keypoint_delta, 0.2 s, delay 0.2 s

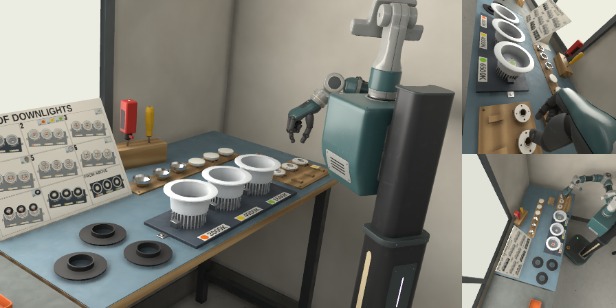R 278 535 1739, -1 100 0, -98 -1 -21, 9, tips 14 29 124, 15 63 125, 6 44 75, -10 40 66, -21 39 60. Base. Camera 664, 3 33 94, 100 -9 0

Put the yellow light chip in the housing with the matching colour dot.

R511505509503499504496499496t501501500i500501500m500500500l500500500
